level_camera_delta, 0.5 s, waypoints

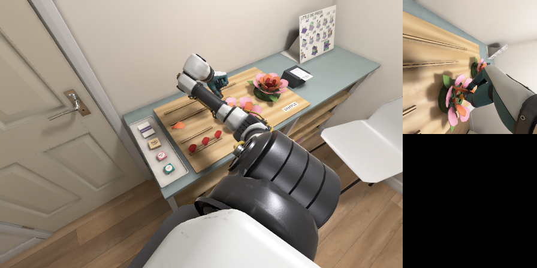R 90 519 625, 45 87 -19, 33 3 94, 0, tips 16 34 124, 18 47 124, 6 45 63, -10 43 56, -22 42 51. Base. Head -53 53. Camera 691, 0 80 60, 100 0 0

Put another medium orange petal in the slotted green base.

R570500520453450479501t503509497i501493497m500500500r500499501l500500500 B500500500 E502498
